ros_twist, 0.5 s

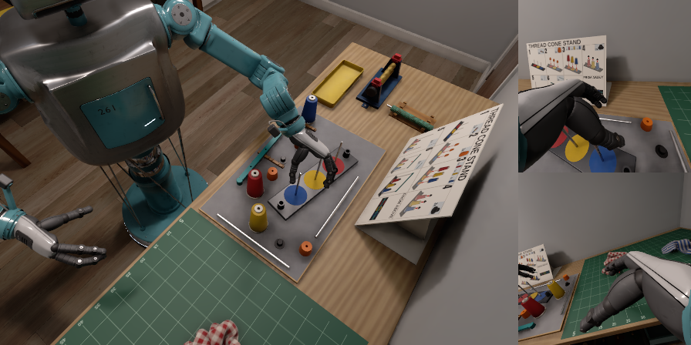R 448 -205 209, 10 86 -50, 99 -12 0, 96, tips 15 -12 123, 21 106 124, 4 106 125. L 615 292 169, 40 -38 -83, -68 -73 0, 72, tips 15 -3 125, 21 -91 126, 4 -90 125. Base. Camera 878 -73 860, -44 33 -84, 59 81 1

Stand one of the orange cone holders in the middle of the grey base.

right_twist: {linear: {x: 0.000, y: 0.000, z: 0.000}, angular: {x: 0.00, y: 0.00, z: 0.00}}
right_gripper: {position: 0.096}
right_thumb: {thumb_x: 0.000, thumb_y: 0.000, thumb_z: 0.000}
right_index: {index_x: 0.000, index_y: 0.000, index_z: 0.000}
right_middle: {middle_x: 0.000, middle_y: 0.000, middle_z: 0.000}
left_twist: {linear: {x: 0.115, y: -0.082, z: -0.137}, angular: {x: 0.01, y: 0.00, z: 0.07}}
left_gripper: {position: 0.057}
left_thumb: {thumb_x: 0.000, thumb_y: -0.011, thumb_z: 0.000}
left_index: {index_x: 0.000, index_y: 0.014, index_z: 0.000}
left_middle: {middle_x: 0.000, middle_y: 0.016, middle_z: 0.000}
cmd_vel: {linear: {x: 0.000, y: 0.000}, angular: {z: 0.000}}
